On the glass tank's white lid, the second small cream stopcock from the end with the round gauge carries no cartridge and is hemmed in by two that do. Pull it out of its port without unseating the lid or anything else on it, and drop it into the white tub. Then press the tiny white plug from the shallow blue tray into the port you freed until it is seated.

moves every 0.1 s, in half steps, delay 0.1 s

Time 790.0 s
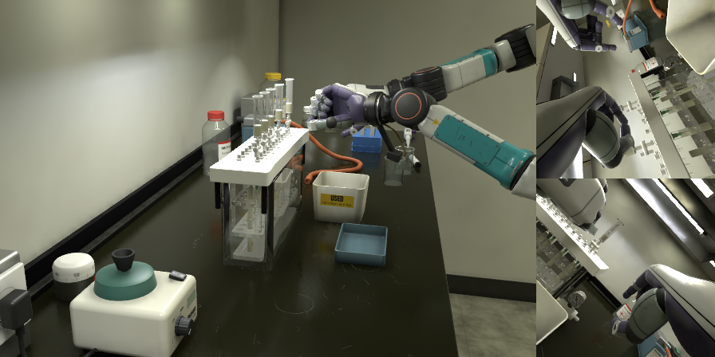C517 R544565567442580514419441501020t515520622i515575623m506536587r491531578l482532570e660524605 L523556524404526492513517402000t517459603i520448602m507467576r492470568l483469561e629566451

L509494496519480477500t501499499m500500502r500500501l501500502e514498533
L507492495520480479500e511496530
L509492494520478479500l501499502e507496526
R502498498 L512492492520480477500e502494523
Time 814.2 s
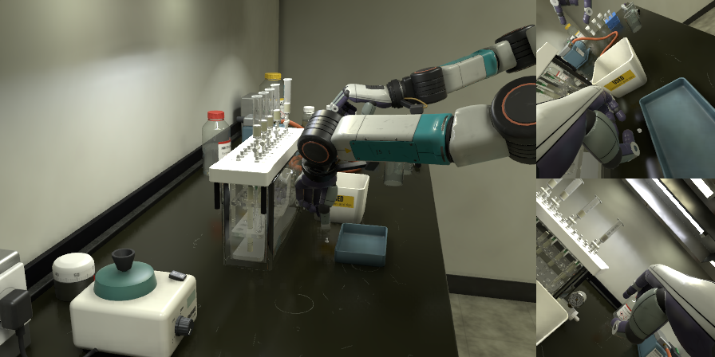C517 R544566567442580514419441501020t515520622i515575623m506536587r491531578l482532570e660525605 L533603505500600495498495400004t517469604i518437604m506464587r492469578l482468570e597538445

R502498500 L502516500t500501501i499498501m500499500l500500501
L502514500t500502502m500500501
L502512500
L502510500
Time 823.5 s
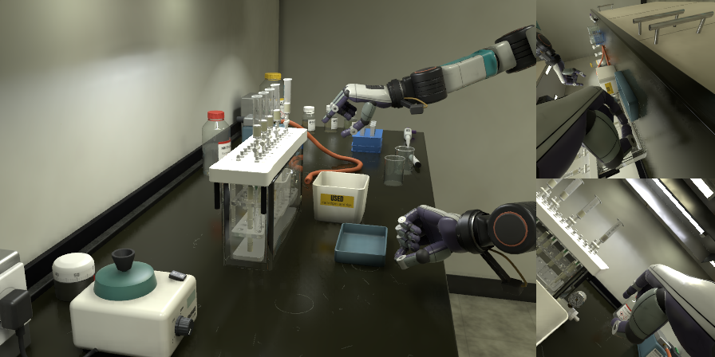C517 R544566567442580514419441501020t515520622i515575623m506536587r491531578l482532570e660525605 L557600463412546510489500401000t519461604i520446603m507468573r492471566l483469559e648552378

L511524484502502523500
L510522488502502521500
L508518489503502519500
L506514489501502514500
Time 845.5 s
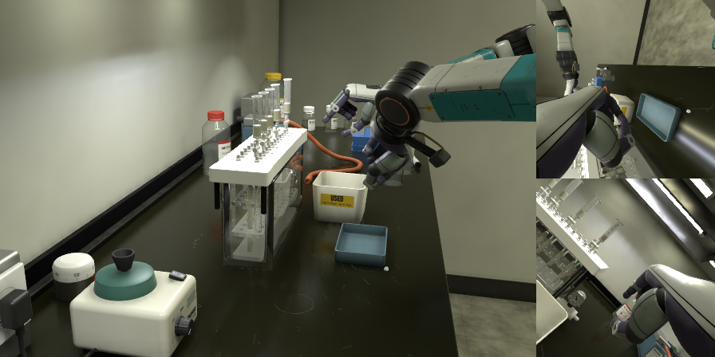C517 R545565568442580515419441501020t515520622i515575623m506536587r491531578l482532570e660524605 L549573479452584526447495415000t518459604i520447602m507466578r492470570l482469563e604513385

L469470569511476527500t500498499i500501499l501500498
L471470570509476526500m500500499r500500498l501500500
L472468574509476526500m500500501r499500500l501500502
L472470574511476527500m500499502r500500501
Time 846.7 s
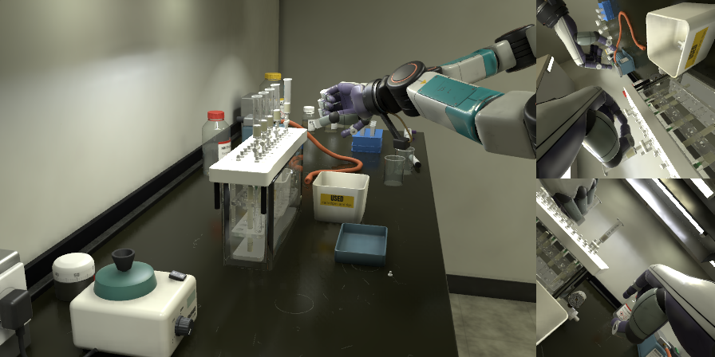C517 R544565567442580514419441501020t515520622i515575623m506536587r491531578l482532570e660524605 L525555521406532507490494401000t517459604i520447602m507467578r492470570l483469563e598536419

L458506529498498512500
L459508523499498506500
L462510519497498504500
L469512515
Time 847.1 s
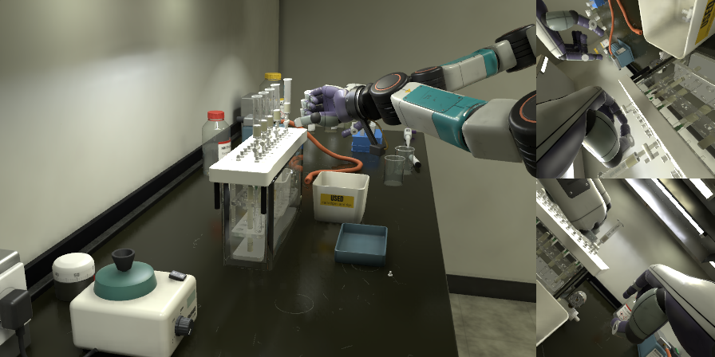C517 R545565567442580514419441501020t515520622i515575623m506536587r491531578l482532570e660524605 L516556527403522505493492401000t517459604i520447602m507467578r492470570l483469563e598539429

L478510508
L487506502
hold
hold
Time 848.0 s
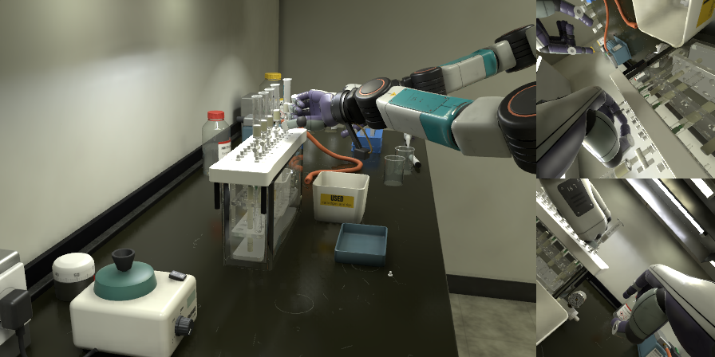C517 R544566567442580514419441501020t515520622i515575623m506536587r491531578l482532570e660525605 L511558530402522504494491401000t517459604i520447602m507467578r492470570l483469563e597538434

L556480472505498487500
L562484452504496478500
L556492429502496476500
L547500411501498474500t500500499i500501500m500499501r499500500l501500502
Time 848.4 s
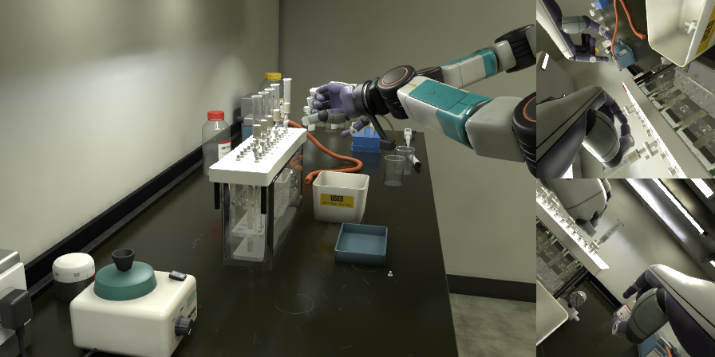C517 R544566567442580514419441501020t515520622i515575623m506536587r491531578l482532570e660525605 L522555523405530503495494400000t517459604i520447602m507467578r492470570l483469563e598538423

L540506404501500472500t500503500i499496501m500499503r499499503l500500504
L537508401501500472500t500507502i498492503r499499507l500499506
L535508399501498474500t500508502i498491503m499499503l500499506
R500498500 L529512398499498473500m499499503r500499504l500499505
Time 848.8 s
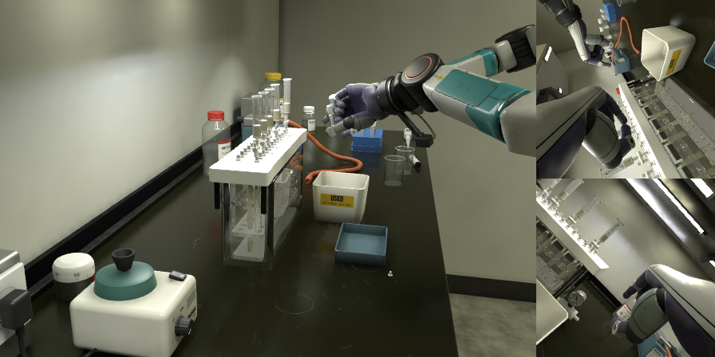C517 R545566567442580514419441501020t515520622i515575623m506536587r491531578l482532570e660525605 L532557503413549503494496400000t517462604i519443603m507466581r491469574l482469566e602532402

R498500500 L525516397499498471500t500502499m500499503
L521520396501498472500m500499503
R500498498 L519528398501500472500t500500499m500499503
R502498498 L515530399499500471500
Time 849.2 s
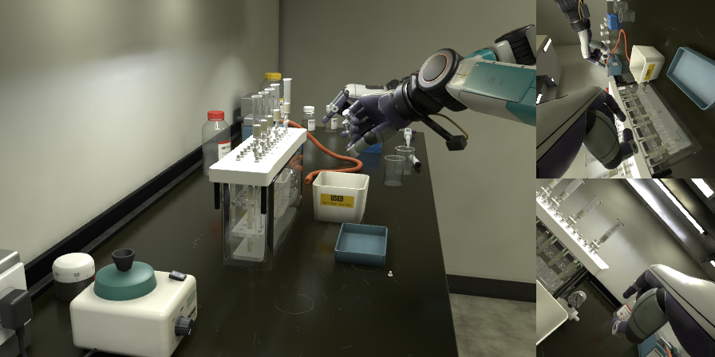C517 R544566567442580514419441501020t515520622i515575623m506536587r491531578l482532570e660525605 L539561480424565502495497400001t517467604i518438605m507465584r491468578l482468570e609522383

L512530403499498473500m500499502
R502500502 L513532409500498476500
L514528415500500476500
L512526423500500478500
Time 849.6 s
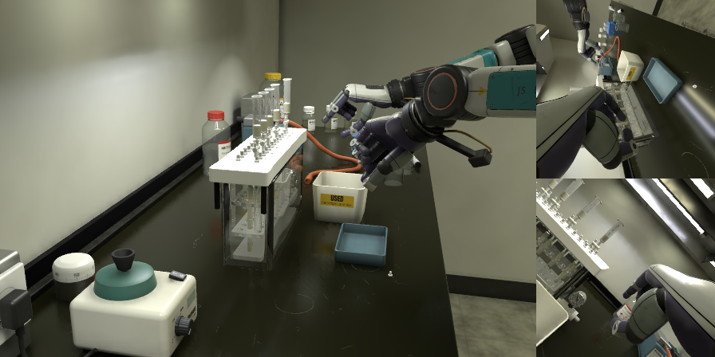C517 R544566567442580514419441501020t515520622i515575623m506536587r491531578l482532570e660525605 L543569459439579502495498400002t517467604i518437605m506464587r491468578l482468570e617513371

L511524431500500480500
L509522439499500482500
L508516449501500486500
L506514458500500488500
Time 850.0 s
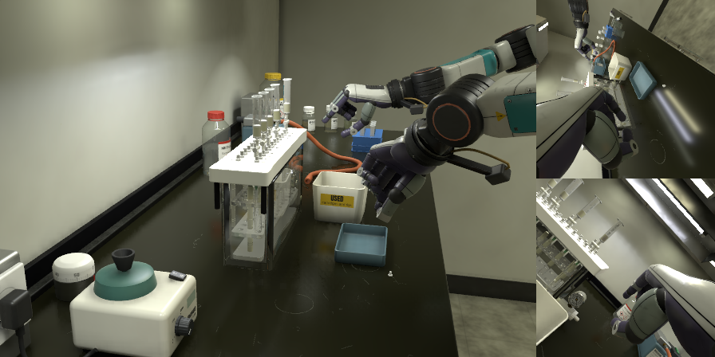C517 R544566567442580514419441501020t515520622i515575623m506536587r491531578l482532570e660525605 L545574443452587502495499400002t517467604i518437605m507464587r491468578l482468570e623509366

L505512464500498490500
L504508476499498494500
L502502490
L503498496500500500500
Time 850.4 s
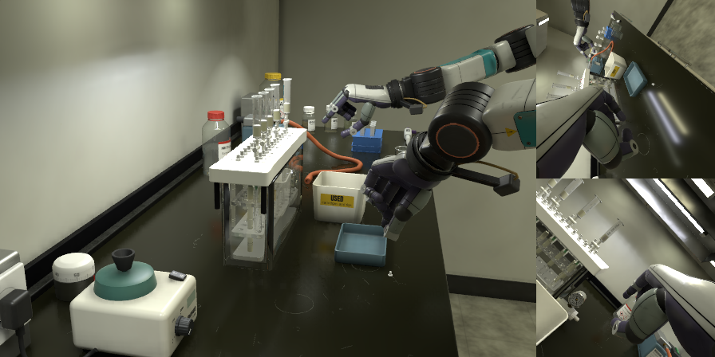C517 R544566567442580514419441501020t515520622i515575623m506536587r491531578l482532570e660525605 L547577435458591502495500400002t517467604i518437605m507464587r491468578l482468570e625509364

hold
hold
hold
hold
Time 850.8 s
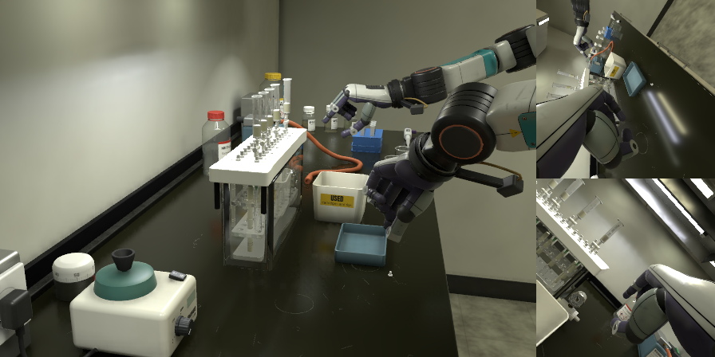C517 R544566567442580514419441501020t515520622i515575623m506536587r491531578l482532570e660525605 L547577435458591502495500400002t517467604i518437605m507464587r491468578l482468570e625509364

L497498506
hold
L500500500
hold
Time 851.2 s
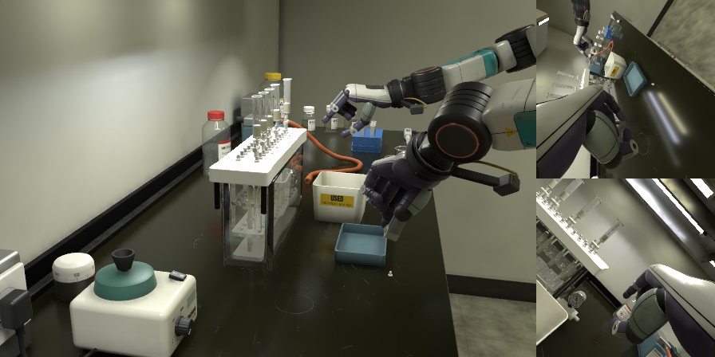C517 R544566567442580514419441501020t515520622i515575623m506536587r491531578l482532570e660525605 L546577436458591502495500400002t517467604i518437605m507464587r491468578l482468570e624509365

hold
L502504509500492498500
L505508515503484494500e493496503
L508512522503478492500
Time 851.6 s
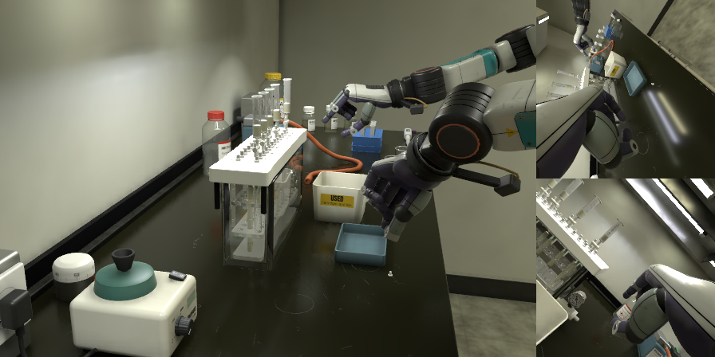C517 R544566567442580514419441501020t515520622i515575623m506536587r491531578l482532570e660525605 L547578436459591501498500400002t517467604i518437605m507464587r491468578l482468570e624509365

L509514526504474491500
L511518530504470489500
L511520530504468489500
L510518532506466489500
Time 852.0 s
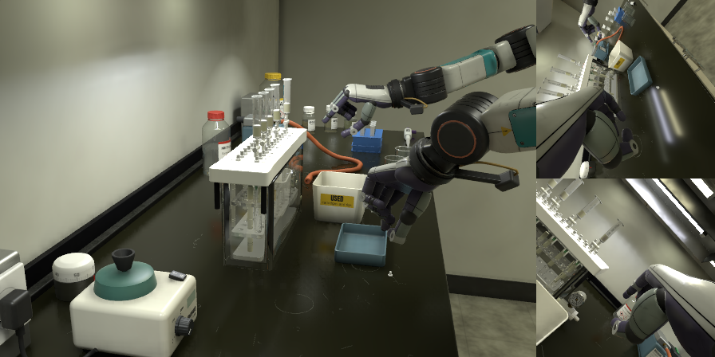C517 R544566567442580514419441501020t515520622i515575623m506536587r491531578l482532570e660525605 L549581441466594496517502401002t517467604i518437605m507464587r491468578l482468570e622510366

L512518533506466489500
L511518530504466489500
L510518532504466489500
L508520532506464491500
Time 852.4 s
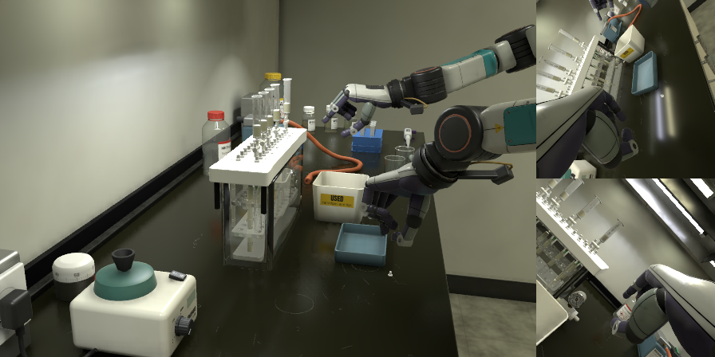C517 R544566567442580514419441501020t515520622i515575623m506536587r491531578l482532570e660525605 L551586448475597492542503409002t517467604i518437605m507464587r491468578l482468570e620514369

L510520532506466491500
L511520530506466489500
L509518530506466489500
L509518530504466489500
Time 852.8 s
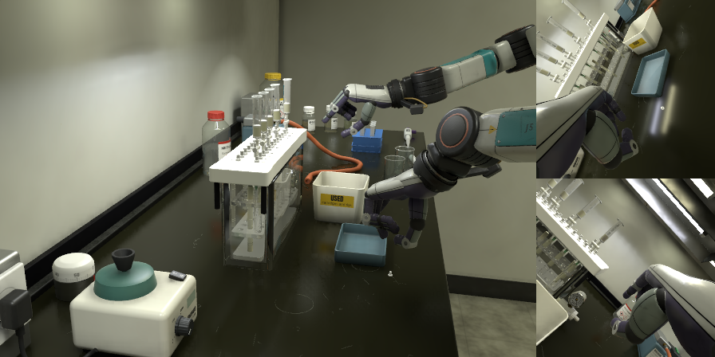C517 R544566567442580514419441501020t515520622i515575623m506536587r491531578l482532570e660525605 L554590455486599491564502423002t517467604i518437605m507464587r491468578l482468570e618521374

L509522528504466489500
R502498498 L509524526506468491500
L508526524505470493500e491526527
L506532521503474492500e493528527
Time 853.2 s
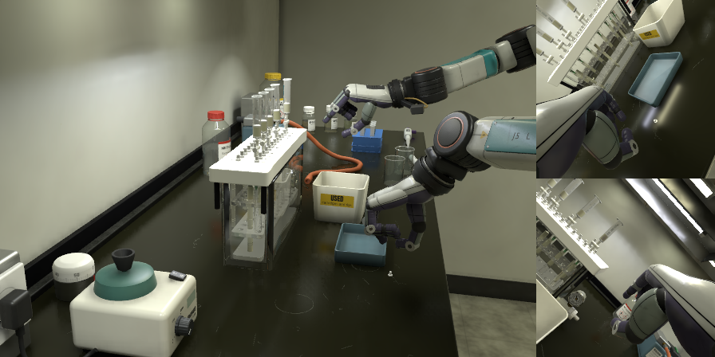C517 R545565567442580515419441501020t515520622i515575623m506536587r491531578l482532570e660525605 L556595462496600493581499442002t517467604i518437605m507464587r491468578l482468570e616529380

L505536519505476495500e499532526
L507536518505478497500
L505532515502482498500
L504528513502486498500
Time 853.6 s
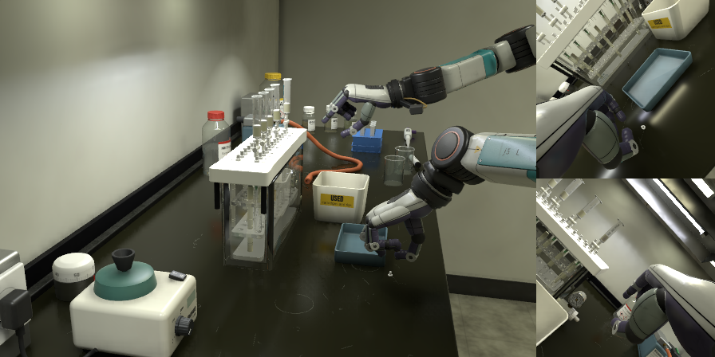C517 R544566567442580514419441501020t515520622i515575623m506536587r491531578l482532570e660525605 L557603466501600496591497459002t517467604i518437605m507464587r491468578l482468570e615536386

R502498502 L502522511502488498500
L502516509502490498500
L503512505502492498500
L502506502
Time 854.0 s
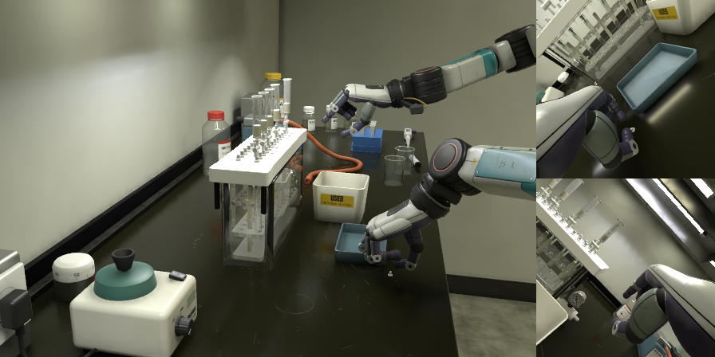C517 R544565567442580514419441501020t515520622i515575623m506536587r491531578l482532570e660525605 L558608469503600498595496468002t517467604i518437605m507464587r491468578l482468570e616540389

hold
hold
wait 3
L503498496
hold
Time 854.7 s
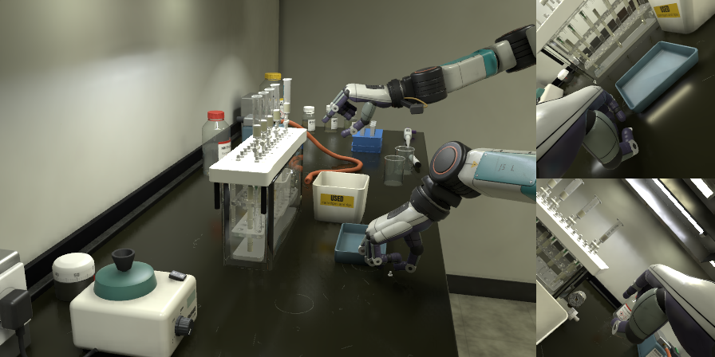C517 R544565567442580514419441501020t515520622i515575623m506536587r491531578l482532570e660525605 L558609469504600499595496469002t517467604i518437605m507464587r491468578l482468570e616541390

hold
hold
hold
R500500500 L500506502
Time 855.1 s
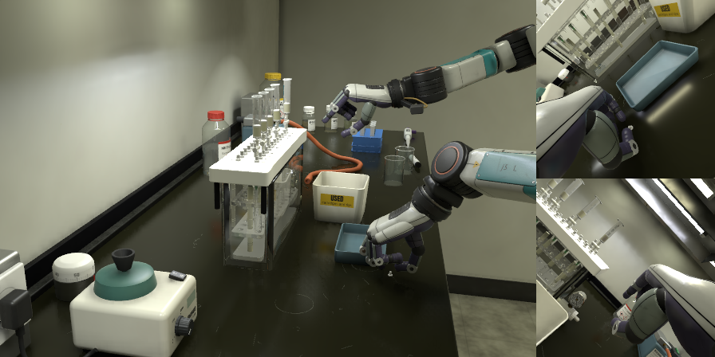C517 R545565567442580514419441501020t515520622i515575623m506536587r491531578l482532570e660525605 L558609468504600499595496469002t517467604i518437605m507464587r491468578l482468570e617541389

L497510504
L500510502
L502508500
L502506500
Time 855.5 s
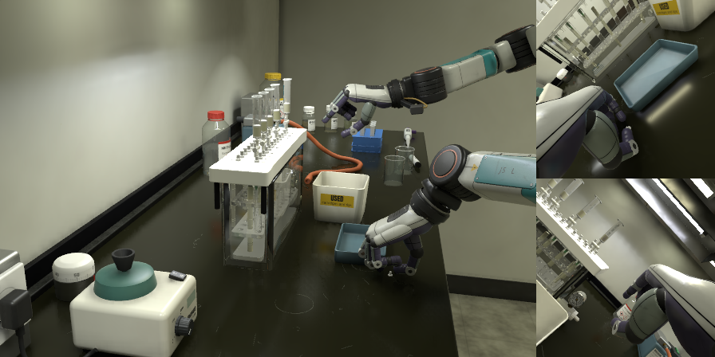C517 R544566567442580514419441501020t515520622i515575623m506536587r491531578l482532570e660525605 L558611469504600499595496469002t517467604i518437605m507464587r491468578l482468570e616541390

R500500500 L500504500
R500500500
Li500499500
Lt500498500i500502499
Lt500495500i501505499
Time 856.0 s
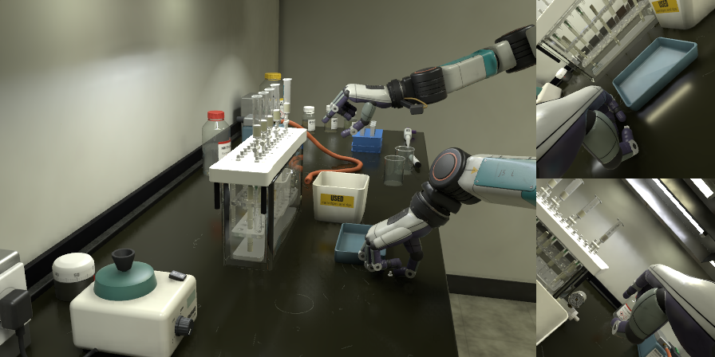C517 R544566567442580514419441501020t515520622i515575623m506536587r491531578l482532570e660525605 L558612469504600499595496469002t517467604i518438604m507464587r491468578l482468570e616542390

hold
Li500504499
Lt500498500i500504499
Lt500498500i501504499
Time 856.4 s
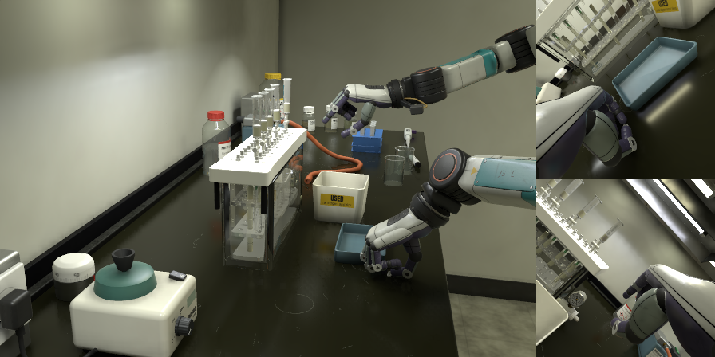C517 R544566567442580514419441501020t515520622i515575623m506536587r491531578l482532570e660525605 L558612469504600499595496469000t517462604i519443603m507464587r491468578l482468570e616542390

Lt500498500
Lt500500499i500501500
Lt501499498i500502499m500501498r500501498l501500499
Lm500502496r500501496l501500497
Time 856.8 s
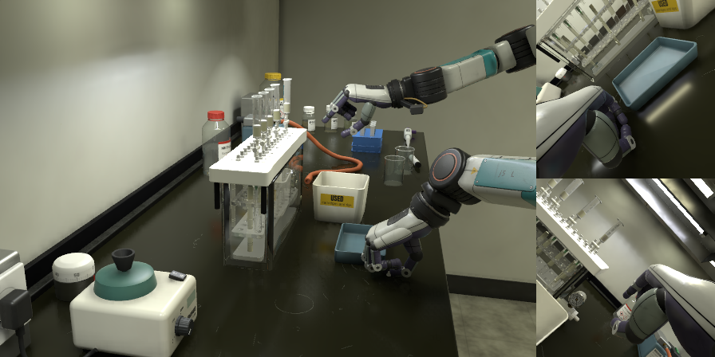C517 R544566567442580514419441501020t515520622i515575623m506536587r491531578l482532570e660525605 L558612469504600499595496469000t517461604i520446603m507464587r491468578l482468570e616542390

Lt501497499i501503499m500502496l502501496
Lt500497499m500502496r500501496l501501496
Lt500498499m500501496r500501496l501500497
Li500502498r500501496
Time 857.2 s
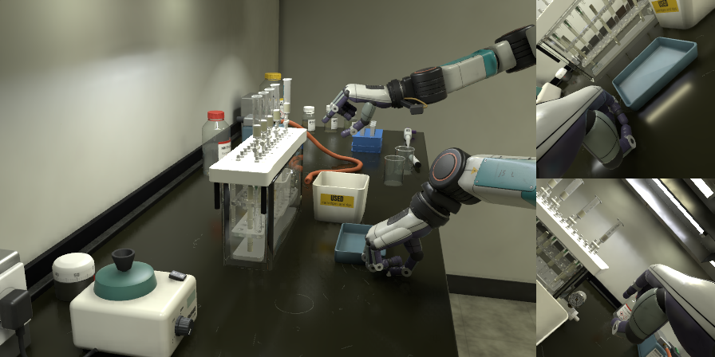C517 R544566567442580514419441501020t515520622i515575623m506536587r491531578l482532570e660525605 L558612469504600499595496469000t518461604i520446603m507466582r492470574l483469565e616542390

Lm500500497r500501496
L502500498t500497499i500502499
hold
hold
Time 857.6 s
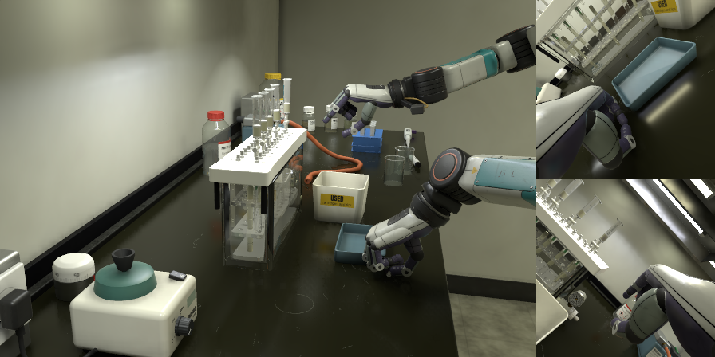C517 R545565567442580515419441501020t515520622i515575623m506536587r491531578l482532570e660525605 L558612469504600499595496469000t518461603i520447602m507466579r492470572l483469564e616542391

Li500502499r500500498
hold
Lt500498499l501500500
L500496498t500497499m500500499r500500497l501500499
L500494500i501503498m500501498l501500499
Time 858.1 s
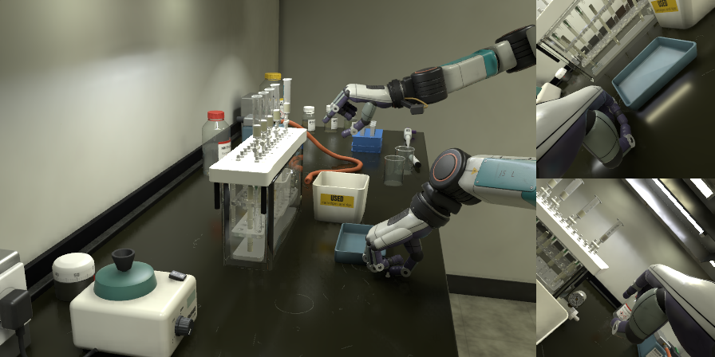C517 R545566567442580514419441501020t515520622i515575623m506536587r491531578l482532570e660525605 L558612469504600499595496469000t518460603i520448602m507466578r492470571l483469563e616542390

R502498500 L500490502t501496498m500501497r500500496l501500498
L500488502t500498499i500502499l501500500
L500484500m500499500r500500499l500500501
R500500500 L502482498m500500502l500500502
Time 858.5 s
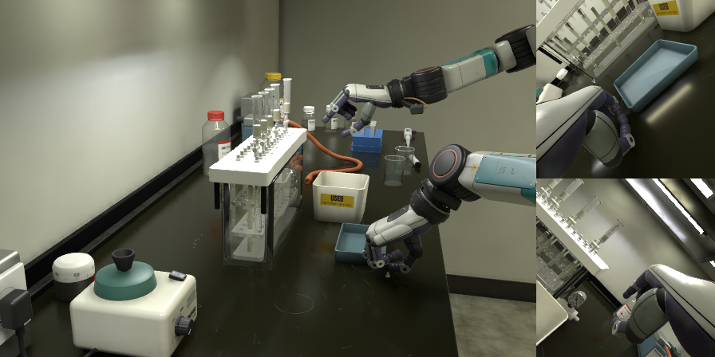C517 R545565567442580514419441501020t515520622i515575623m506536587r491531578l482532570e660525605 L558610469504600499595496469000t517459603i520448602m507467576r492470569l483469561e616541390

L502480498m500500502r499500500
L500480500r499500500l501500502
L500486500t501499499i501501499
hold
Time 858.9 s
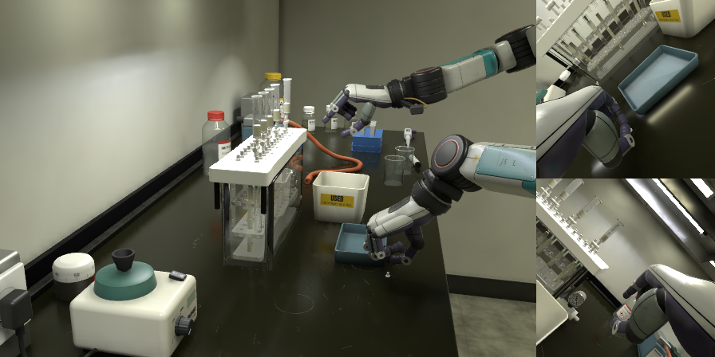C517 R545566567442580514419441501020t515520622i515575623m506536587r491531578l482532570e660525605 L558606469504600499595496469000t517459604i520448602m507467577r492470570l483469562e616540389

Li500501499
Lm500499501
Li500501499l500499501
L500502498t500500499i500499500m500499503r500500501l500500502
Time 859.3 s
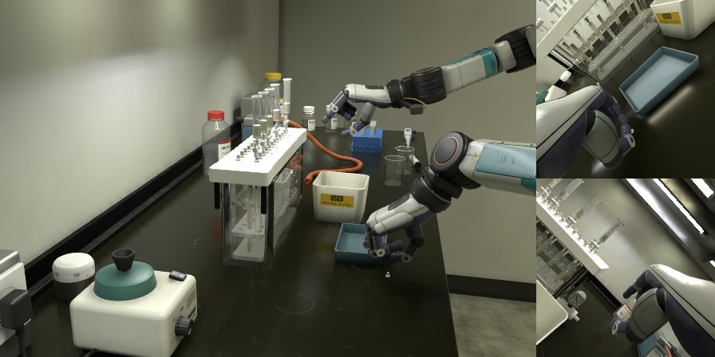C517 R544566567442580514419441501020t515520622i515575623m506536587r491531578l482532570e660525605 L558606469504600499595496469000t518460603i520448602m507467578r492470570l483469562e616540389

L498508498t500504502i499493502m500499503r500500504l500500504
R498500500 L494512497t499507501i498490503m499498507r500498507l501500505
R500500502 L494514497t500507501i498491502m500499503l501499505
L496514497i499495501m500499503r500499503l500499502
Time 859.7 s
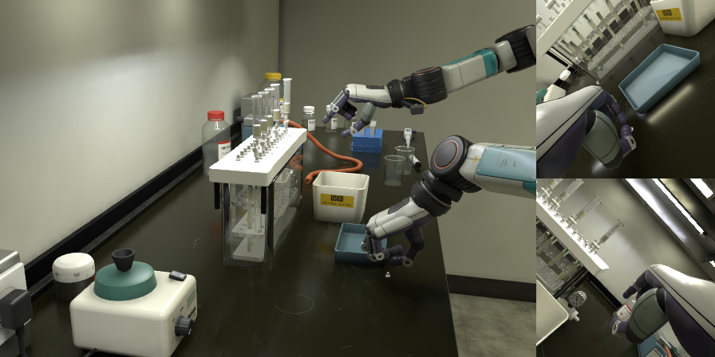C517 R544566567442580514419441501020t515520622i515575623m506536587r491531578l482532570e660525605 L557607468504600499595496469000t518463604i519442604m507465582r492470574l482470566e616540389

R502498500 L498514498t500502500m500499503l500499502
L498512498l500499502
L500510498
R500498498 L502508498l500499502
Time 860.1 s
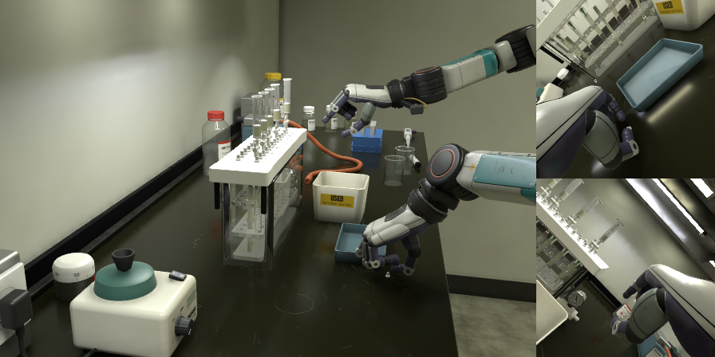C517 R544566567442580514419441501020t515520622i515575623m506536587r491531578l482532570e660525605 L556610468504600499595496469002t517468604i518437605m506464586r492469578l482468569e616541390

L502508498
hold
L500504500
hold
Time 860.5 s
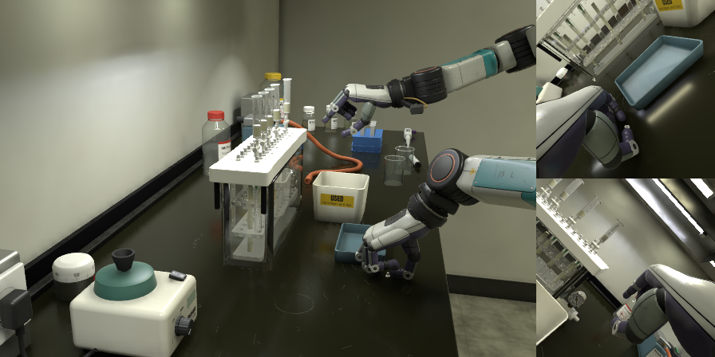C517 R544565567442580514419441501020t515520622i515575623m506536587r491531578l482532570e660525605 L556612468503600499595496469002t517468604i518438604m506464587r492469578l482468570e617542390

hold
Lt500498500i500501501
Lt500495500i500504500
hold
L504504499t500496500i500504500
Li500504500
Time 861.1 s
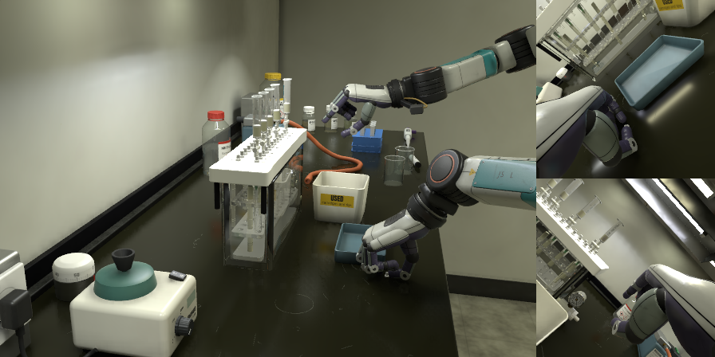C517 R544566567442580514419441501020t515520622i515575623m506536587r491531578l482532570e660525605 L556612468503600499595496469000t517463604i519441604m506464587r492469578l482468570e617542390

L502502498t500498500i501504500
Lt500498500i501504499
Lt500497500
Lt500500499m500500499
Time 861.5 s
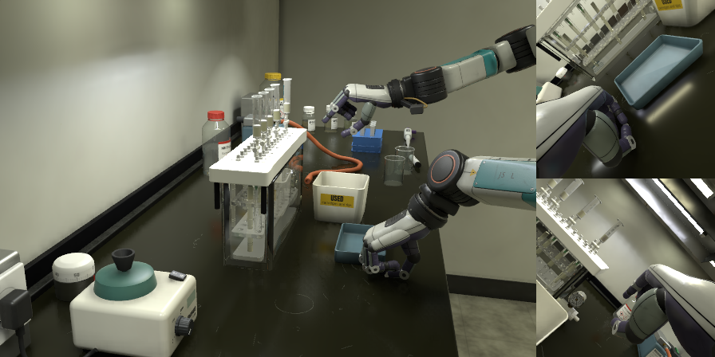C517 R544565567442580514419441501020t515520622i515575623m506536587r491531578l482532570e660525605 L557612468504600499595496469000t517461604i520445603m506464587r492469578l482468570e617542390

Lt501498498i500503498m500502496r500501496l501501497
Ll501501496
Lt501496498i501504498m500502496r500501496
Lm500502496r500501496l501501496
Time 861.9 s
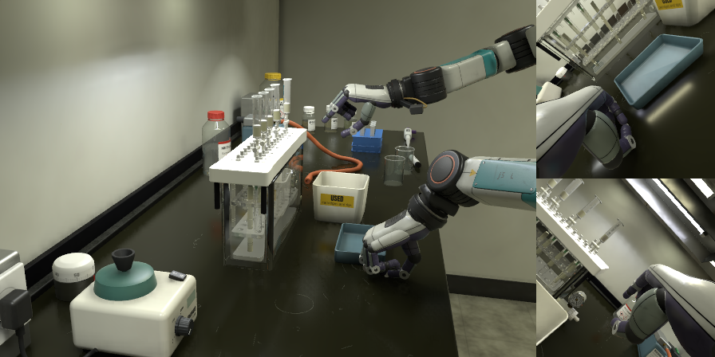C517 R544566567442580514419441501020t515520622i515575623m506536587r491531578l482532570e660525605 L557612468504600499595496469000t518461603i520446602m506465583r492470575l482469567e617542390

Lm500502496r500501496l501500496
Lm500501496r500501496l501500496
Li500503498m500501496r500501496l501500497
R498500498 Lm500501496r500501496l501500497
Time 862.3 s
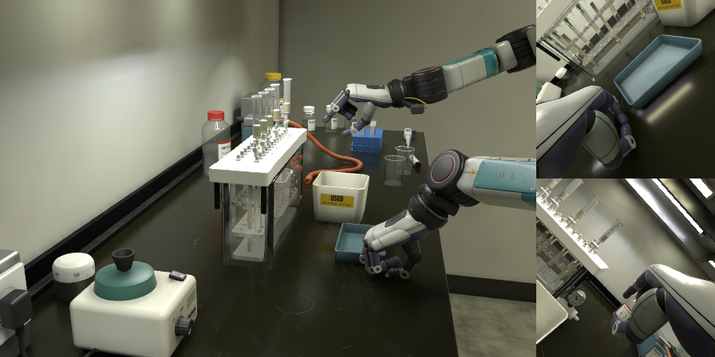C517 R545565567442580515419441501020t515520622i515575623m506536587r491531578l482532570e660525605 L557612468504600499595496469000t518461604i520446603m506467578r492471571l483469562e617542390

hold
Lm500500497r500500497
hold
hold
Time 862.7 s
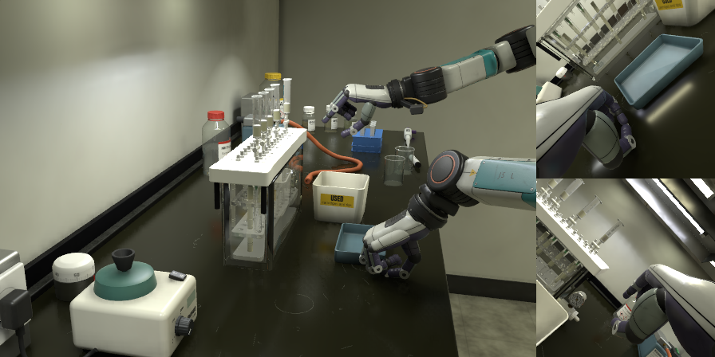C517 R544566567442580514419441501020t515520622i515575623m506536587r491531578l482532570e660525605 L557612468504600499595496469000t518461604i520446603m507468574r492471567l483469559e617542390

L500498502m500499499r499500497
L500494502
L502490502
L502488500
L500484500e493488495
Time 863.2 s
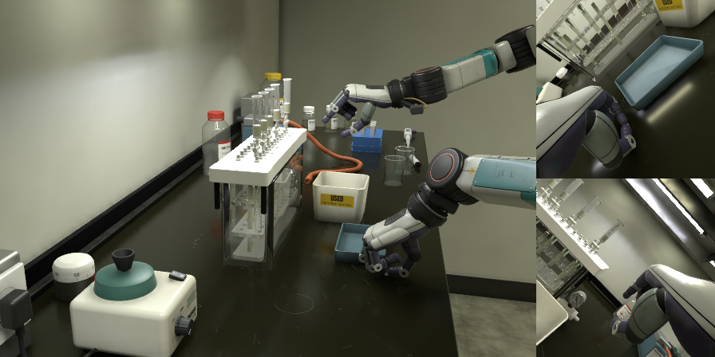C517 R544566567442580514419441501020t515520622i515575623m506536587r491531578l482532570e660525605 L557611468504600499595496469000t518461604i520446603m507467573r492471567l483469559e617542390

L500480500
L500480500
R500498500 L500480500
L500486500
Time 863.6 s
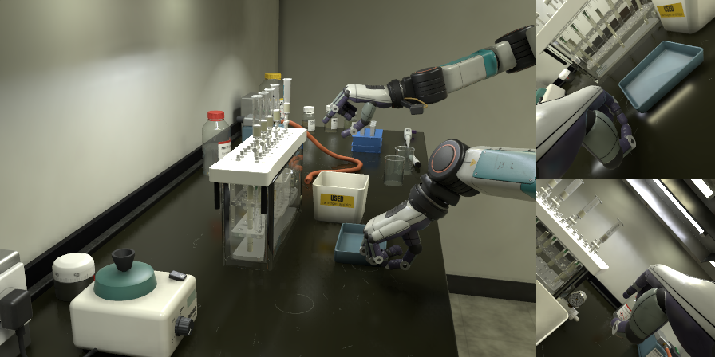C517 R545566567442580514419441501020t515520622i515575623m506536587r491531578l482532570e660525605 L557608468504600499595496469000t518461604i520446603m507467573r492471566l483469559e615540389

hold
R502498498
L502498500
R500500502
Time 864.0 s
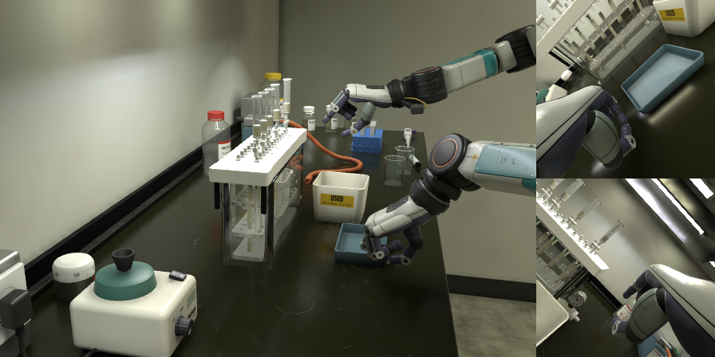C517 R545565567442580514419441501020t515520622i515575623m506536587r491531578l482532570e660525605 L557606468504600499595496469000t518461604i520446603m507467573r492471566l483469559e616539388

L500498498493504503500
L501496494486508508500
L502494490482512511500
R500500500 L502494488479514514500
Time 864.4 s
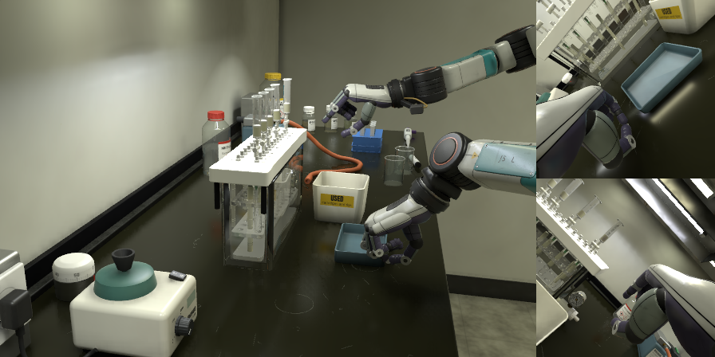C517 R544565567442580514419441501020t515520622i515575623m506536587r491531578l482532570e660525605 L557606467501600494594497467000t518461604i520446603m507467573r492471566l483469559e615539389

L505492487477516516500
L505492485475518516500
L505494485473518515500
L503494484473518515500
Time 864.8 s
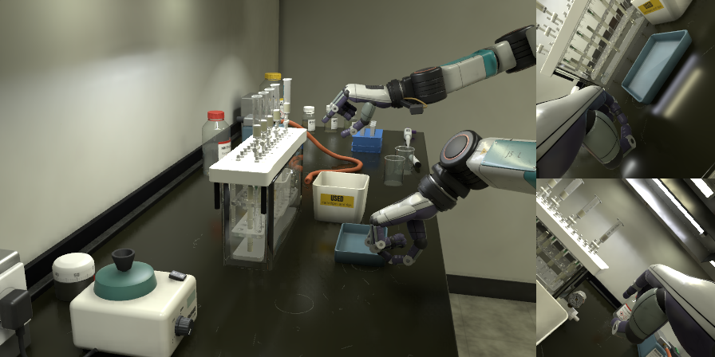C517 R544566567442580514419441501020t515520622i515575623m506536587r491531578l482532570e660525605 L557604464488597477589501455000t518461604i520446603m507467573r492471566l483469559e615538388

L505494487473518515500
L505494485472518517500
L505496487474516518500e496496499
L505500487474516518500
